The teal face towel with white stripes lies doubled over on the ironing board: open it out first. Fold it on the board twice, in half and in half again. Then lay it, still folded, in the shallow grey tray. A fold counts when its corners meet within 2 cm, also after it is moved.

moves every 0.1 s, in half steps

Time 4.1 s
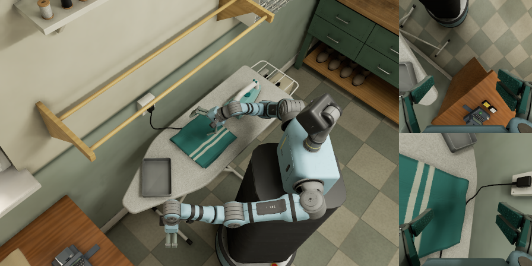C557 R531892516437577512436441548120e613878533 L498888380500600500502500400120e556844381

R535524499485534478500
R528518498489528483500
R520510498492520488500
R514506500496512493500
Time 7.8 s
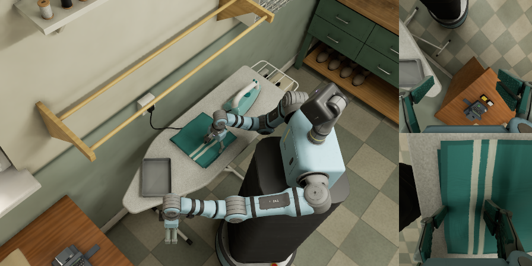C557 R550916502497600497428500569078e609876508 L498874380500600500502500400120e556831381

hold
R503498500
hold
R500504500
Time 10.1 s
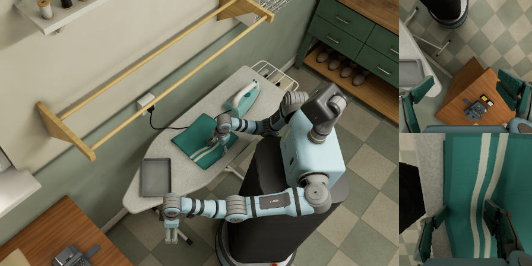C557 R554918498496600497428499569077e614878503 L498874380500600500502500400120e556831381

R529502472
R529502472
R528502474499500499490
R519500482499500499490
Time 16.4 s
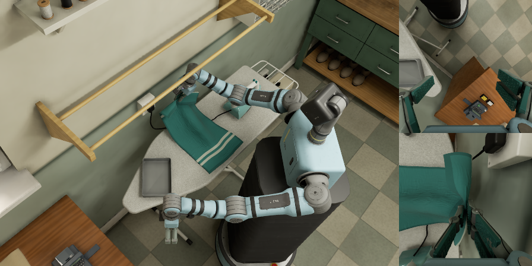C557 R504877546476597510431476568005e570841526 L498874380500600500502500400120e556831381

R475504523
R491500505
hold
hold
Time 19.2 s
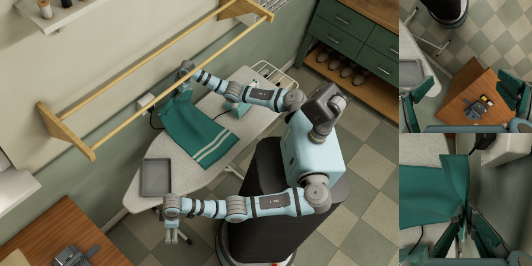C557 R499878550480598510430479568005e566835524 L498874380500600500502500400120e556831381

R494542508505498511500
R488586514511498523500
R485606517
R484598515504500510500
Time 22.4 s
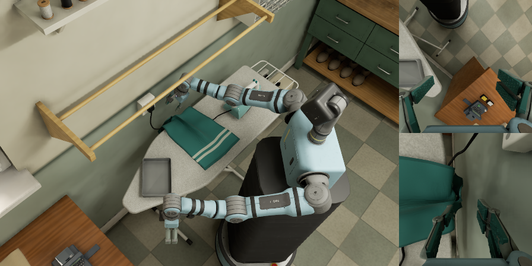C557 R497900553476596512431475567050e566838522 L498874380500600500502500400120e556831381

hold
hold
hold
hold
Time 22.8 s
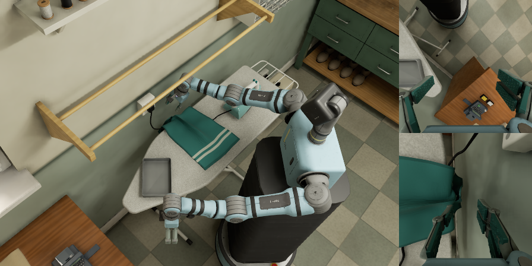C557 R497900553476596512431475567050e566838522 L498874380500600500502500400120e556831381

hold
hold
hold
hold
hold
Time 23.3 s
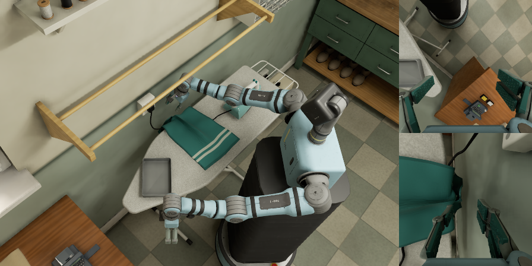C557 R497900553476596512431475567050e566838522 L498874380500600500502500400120e556831381

R527498477502474493511
R556496452500446486523
R574496438500432480500
R575498437500430480526
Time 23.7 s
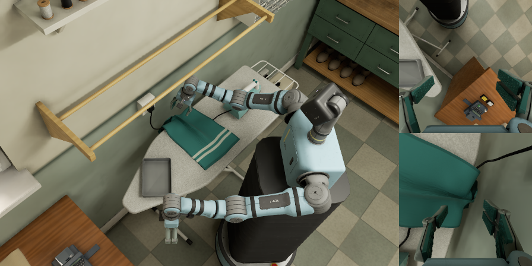C557 R508899543482598506410481538076e574849524 L498874380500600500502500400120e556830381

R572498437502432482500
R572500434503430486516
R572504434509430492500
R574508435513432499511
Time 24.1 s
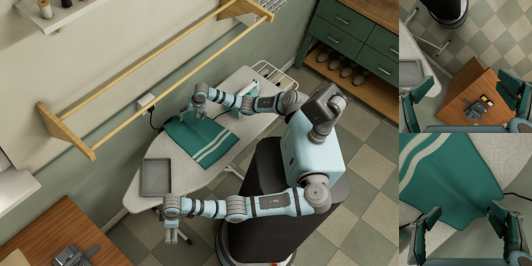C557 R522899530485599505402486490099e586859524 L498874380500600500502500400120e556830381

R577518435514436503500
R575528434511440503506
R572538434506444494500
R568544438502446484505
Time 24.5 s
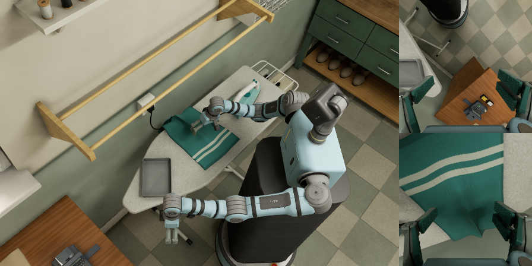C557 R537905517482598506415488449111e602869521 L498874380500600500502500400120e556830381

R564552439502446484500
R557554446502452490500
R539556463498468486500
R519554482495488477500
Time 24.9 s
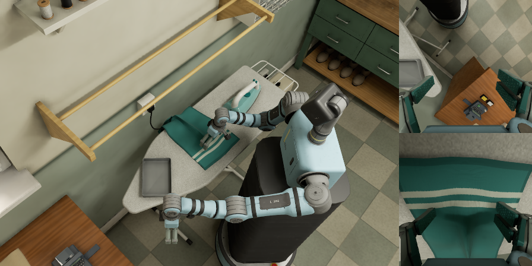C557 R547915508488599503431494428115e611875512 L498874380500600500502500400120e556830381

R504544493493498479500
R499530499495500486500
R499518501
R501510499
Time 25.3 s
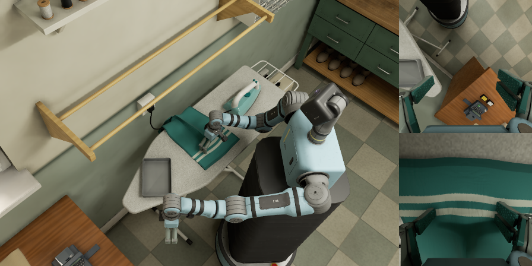C557 R547922508500600500432500427115e606875510 L498874380500600500502500400120e556831381

R514504489
R526504478500502500500
R532504470
R535502467
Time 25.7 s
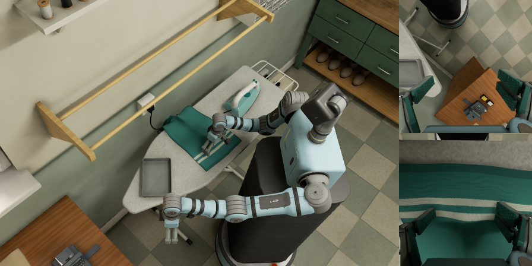C557 R551922503499600500431500428115e610876507 L498874380500600500502500400120e556831381

R535502467
R535504467
R535504467
R536502468
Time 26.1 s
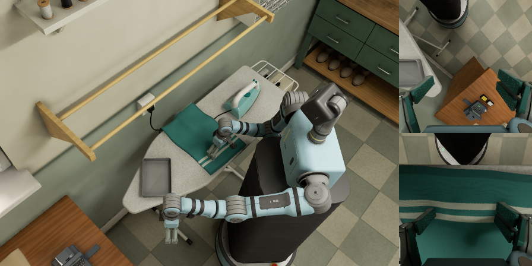C557 R558922497499600500431500428115e616878502 L498874380500600500502500400120e556830381

R536502468
R535504467
R533504468
R532502470
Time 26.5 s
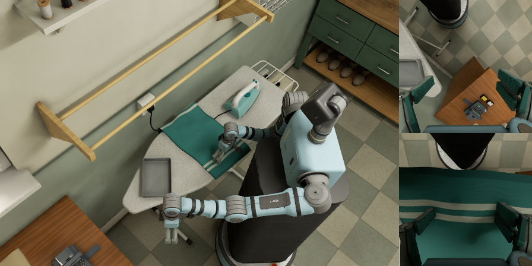C557 R564922491499600500431500428115e622880495 L498874380500600500502500400120e556831381

R523502481
R513504490
hold
hold
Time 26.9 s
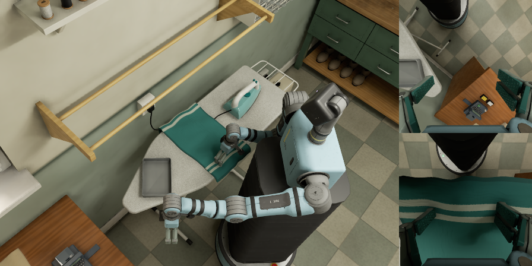C557 R566922490500600500431500428115e624880492 L498874380500600500502500400120e556831381

hold
hold
hold
hold
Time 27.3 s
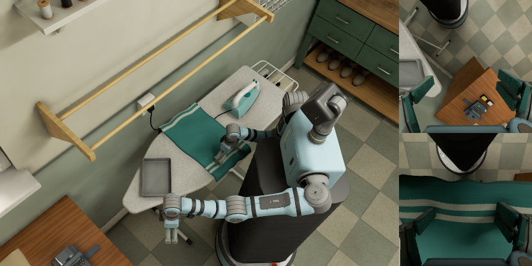C557 R566922490500600500431500428115e624880492 L498874380500600500502500400120e556831381

hold
hold
hold
hold
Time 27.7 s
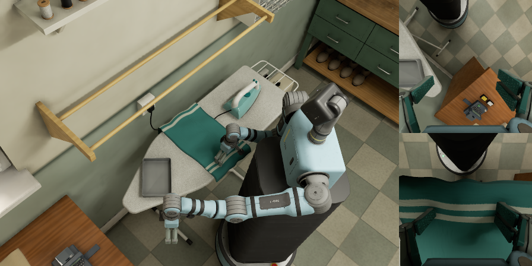C557 R566922490500600500431500428115e624880492 L498874380500600500502500400120e556831381

hold
hold
hold
hold
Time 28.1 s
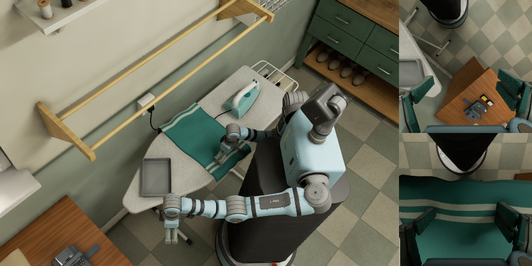C557 R566922490500600500431500428115e624880492 L498874380500600500502500400120e556831381

hold
hold
hold
hold
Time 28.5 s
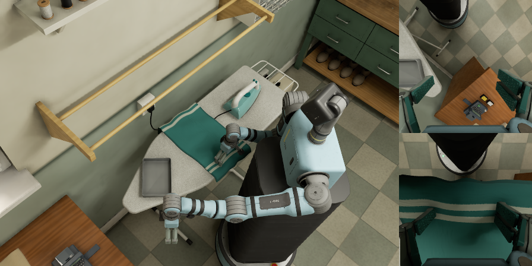C557 R566922490500600500431500428115e624880492 L498874380500600500502500400120e556831381

hold
hold
hold
hold
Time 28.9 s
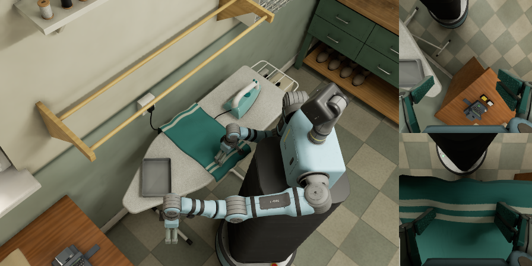C557 R566922490500600500431500428115e624880492 L498874380500600500502500400120e556831381

hold
R501500499 L500498500
R501494499e500492497 L500490500e500492500
R501488499e503484497 L500486500e500486500
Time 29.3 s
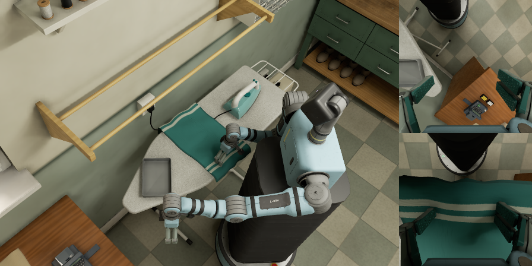C557 R566921490500600500431500428115e624880492 L498873380500600500502500400120e556830381

R501488499e503484497 L501486499
hold
hold
hold
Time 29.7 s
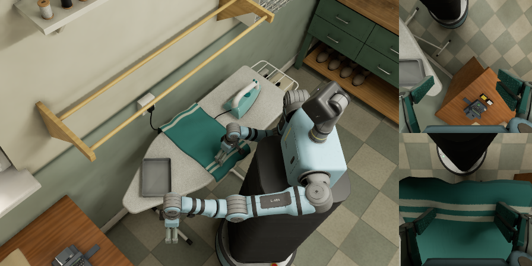C557 R566920489500600500431500428115e624878492 L498872380500600500502500400120e556828381

hold
hold
hold
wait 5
R499488499488498517490
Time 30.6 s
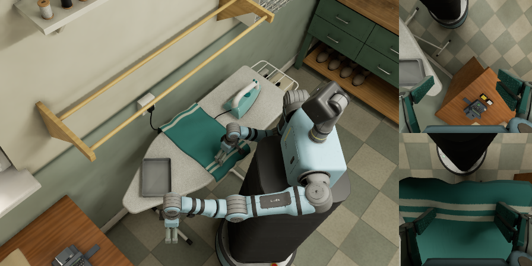C557 R566920489500600500431500428115e624878492 L498872380500600500502500400120e556828381

R492476491477498531477
R471474478477498528500 L501500501
R449480463484498515473
R432484454490498507500
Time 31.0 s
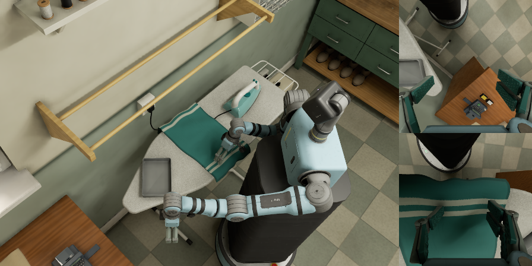C557 R561916485484598487434479428084e627877497 L498872380500600500502500400120e556828381

R428484450494500503481
R426482449500500500500
R429484452506502494489
R447500465506502486500
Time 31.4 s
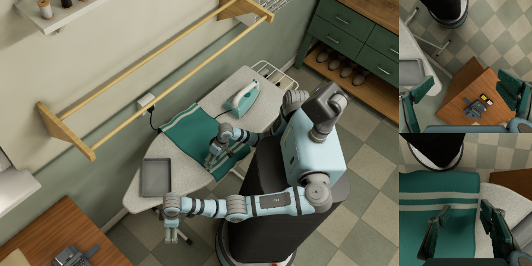C557 R545913475485598486433480428059e611876484 L498872380500600500502500400120e556829381

R468516478509500478500
R482524490516500465500
R489520494525500457500
R494514497521500469500
